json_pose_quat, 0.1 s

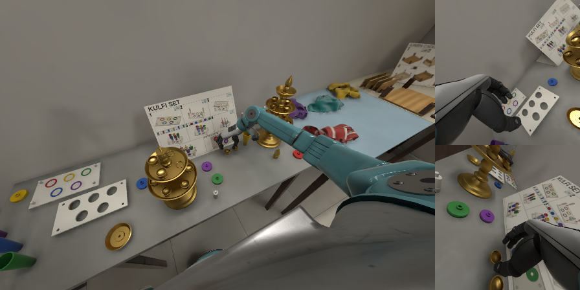R 523 -287 57, 0 0 -100, 50 86 0, 42, tips 15 18 125, 24 75 125, 6 75 125. L 408 354 337, 0 0 -100, -98 20 0, 42, tips 15 -18 124, 24 -75 126, 6 -75 125. Base. Head -26 49. Camera 115 -34 617, 59 -28 -75, -43 -90 0
{"right": {"position": [0.523, -0.287, 0.057], "rotation": [0.000, 0.260, 0.966, -0.001], "gripper": 0.042, "thumb": [0.015, 0.018, 0.125], "index": [0.024, 0.075, 0.125], "middle": [0.006, 0.075, 0.125]}, "left": {"position": [0.408, 0.354, 0.337], "rotation": [0.001, 0.633, -0.774, -0.001], "gripper": 0.042, "thumb": [0.015, -0.018, 0.124], "index": [0.024, -0.075, 0.126], "middle": [0.006, -0.075, 0.125]}, "base": [0.000, 0.000, 0.000], "head": [-0.445, 0.853]}

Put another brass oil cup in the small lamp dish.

{"right": {"position": [0.525, -0.286, 0.047], "index": [0.024, 0.076, 0.125], "middle": [0.006, 0.076, 0.125]}, "left": {"thumb": [0.015, -0.019, 0.124]}, "head": [-0.444, 0.853]}
